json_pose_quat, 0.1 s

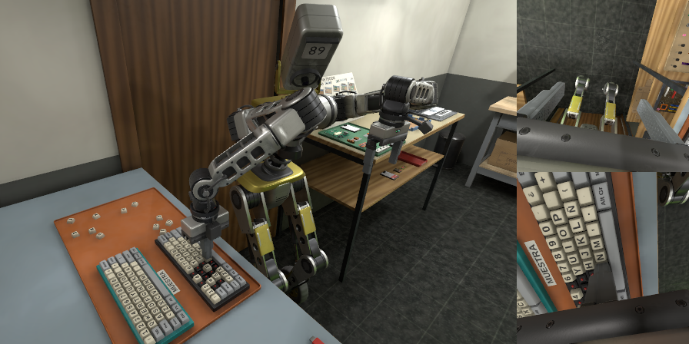R 262 -463 45, 1 0 -100, -12 99 0, 0. L 397 15 244, 0 0 -100, 0 -100 0, 110. Base. Camera 822 -720 619, -71 52 -47, 57 82 4
{"right": {"position": [0.262, -0.463, 0.045], "rotation": [0.004, -0.062, 0.998, -0.002], "gripper": 0.000}, "left": {"position": [0.397, 0.015, 0.244], "rotation": [0.002, 1.000, 0.001, 0.001], "gripper": 0.110}, "base": [0.000, 0.000, 0.000]}

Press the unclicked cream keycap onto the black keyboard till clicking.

{"right": {"position": [0.262, -0.463, 0.031], "rotation": [0.002, -0.062, 0.998, 0.001]}, "left": {"position": [0.399, 0.013, 0.243], "rotation": [0.001, 1.000, 0.001, 0.000]}}
